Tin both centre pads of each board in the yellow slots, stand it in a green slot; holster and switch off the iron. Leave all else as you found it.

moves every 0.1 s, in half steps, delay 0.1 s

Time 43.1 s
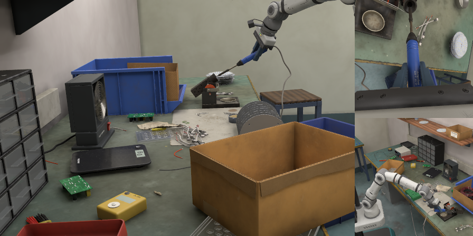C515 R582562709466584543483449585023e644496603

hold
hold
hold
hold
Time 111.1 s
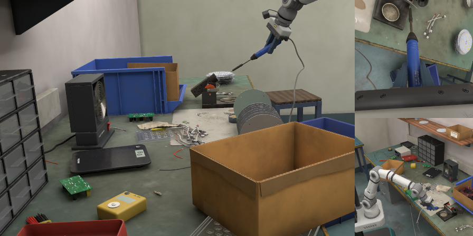C515 R593555703466586539478453585023e650492598

R462522527507506502500
R468520514
R472516506
R484510502
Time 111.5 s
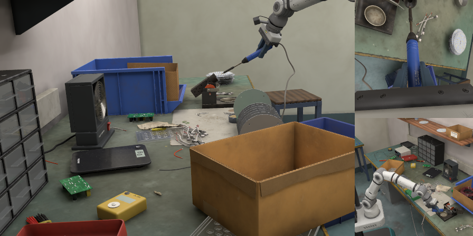C515 R585560709466584543482449584023e646495602

hold
hold
hold
hold
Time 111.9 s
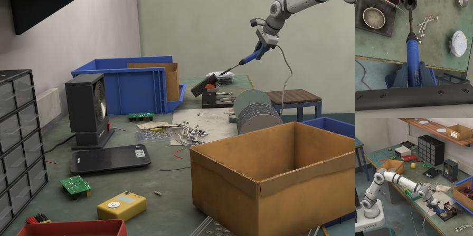C515 R584561709466584543482449584023e645495602

hold
hold
hold
hold
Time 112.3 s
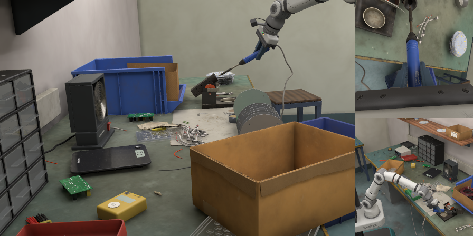C515 R584561709466584543482449584023e645495602

hold
hold
hold
hold
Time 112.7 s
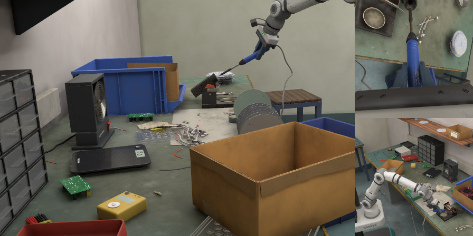C515 R584561709466584543482449584023e645495602

R488506501
R474514502
R458522505
R448526505
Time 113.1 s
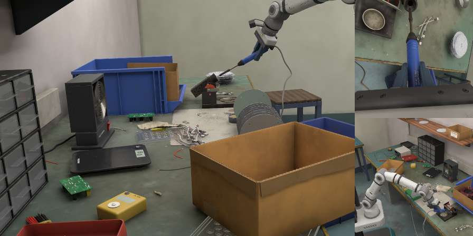C515 R582562709466584543482449584023e644496603

R442528507
R441530508
R442530507
R444528506
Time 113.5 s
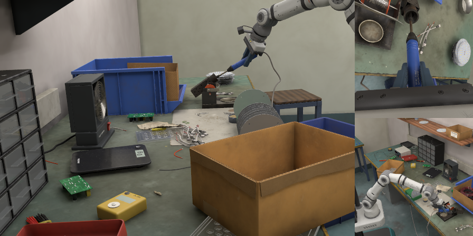C515 R568570711466584543482450584023e635503609

R452522504
R462518504
R475512504
R481508502
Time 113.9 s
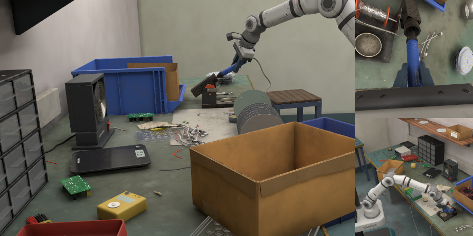C515 R559574712466584543482449584023e631506612

R487506500
R488504501
hold
R497502500500502500518
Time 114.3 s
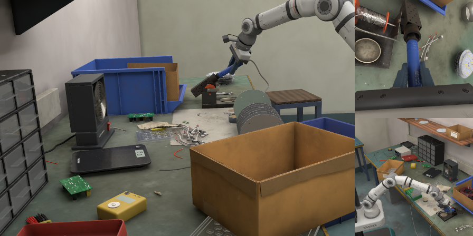C515 R555576712466584543482449584023e628509613

R502500499
hold
hold
R500500500
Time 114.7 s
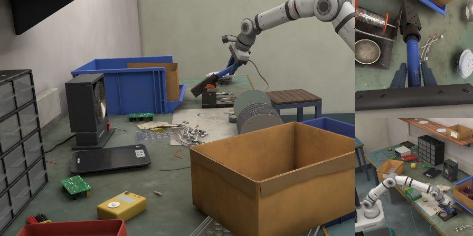C515 R555576712466584543483449584039e628509613

hold
hold
hold
hold
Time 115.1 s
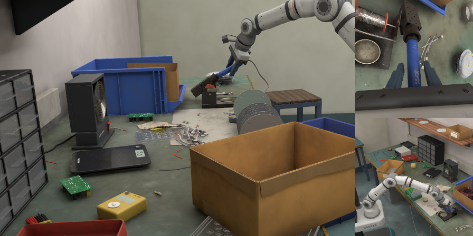C515 R555576712466584543483449585041e628509613

hold
hold
hold
hold
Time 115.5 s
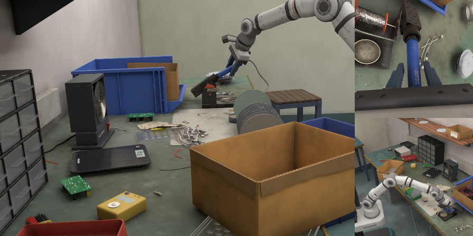C515 R555576712466584543483449585041e628509613

R507486492
R513470485
R520450474
R523440464498500501479
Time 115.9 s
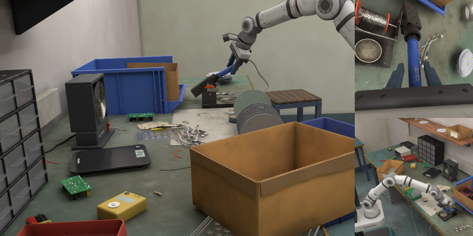C515 R557573711466584543483449585041e629507611

R522442443497502500500
R518452425495504496500
R507472408491504495500
R500490396488506494500
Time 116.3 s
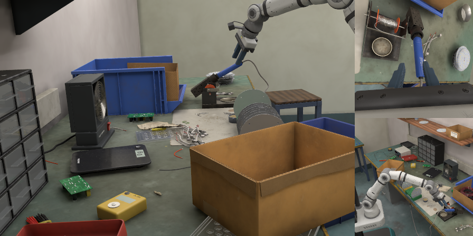C515 R561562699467584542484451586032e635498601

R496498390488508494500
R496498390489508493500
R496498390488508491500
R496500390487508493500
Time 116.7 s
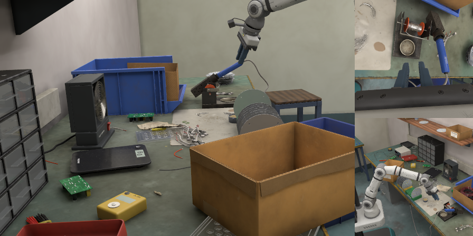C515 R561560676473589537487458590020e639491588

R496500390488508494500
R496500390488508494500
R496498390487508493500
R496498390487508493500
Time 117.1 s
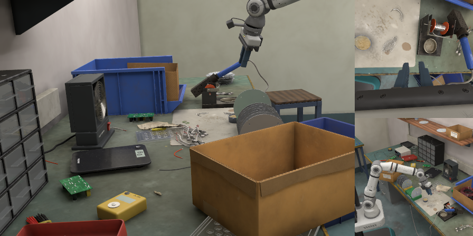C515 R560560652480593531491467594020e643487577

R496500390487508493500
R494498388488508494500
R494498388486508495500
R496498387485508494500
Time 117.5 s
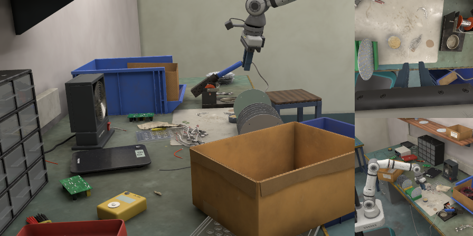C515 R559560629486596524495475597020e646484570

R496500390487508493500
R494500391488508494500
R494498388488506494500
R494498388487506493500
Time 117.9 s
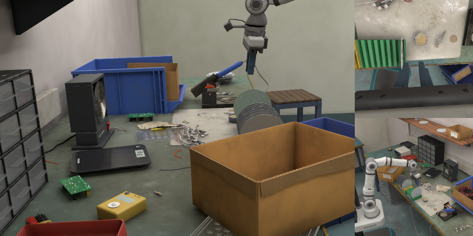C515 R558560602492599515501485599020e648483563

R494502388487508493500
R493506389488508494500
R493512389489506496500
R492518392490506497500
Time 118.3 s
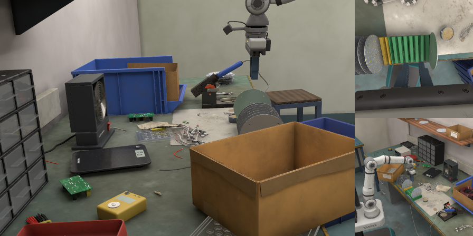C515 R557561578498600507506493600020e648483559

R492524405492504496500
R493524419493502498500
R495522441494502499500
R497514460
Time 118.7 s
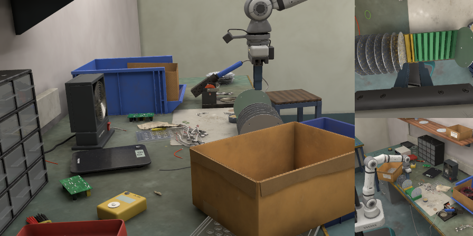C515 R555565560500600503508497600020e646484557

R498508481
hold
hold
hold
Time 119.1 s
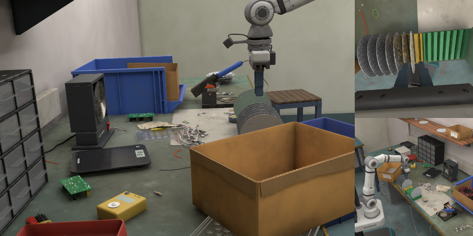C515 R555567555500600502509498600020e645484556

hold
hold
hold
hold
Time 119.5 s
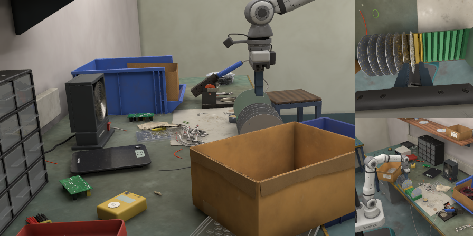C515 R555567555500600502509498600020e645484556

hold
hold
hold
hold
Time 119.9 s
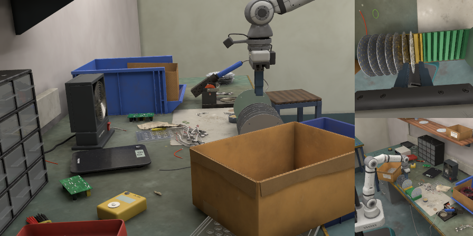C515 R555567555500600502509498600020e645484556

R497510500
R497522500
R497530500
R500530500
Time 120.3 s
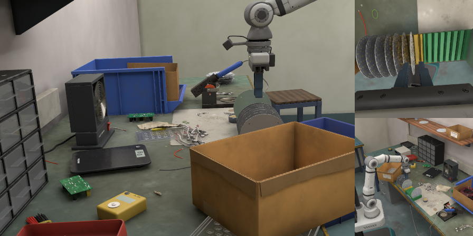C515 R555570555500600502509498600020e643484556

R500528500
R500526500
R500524500
R498520501
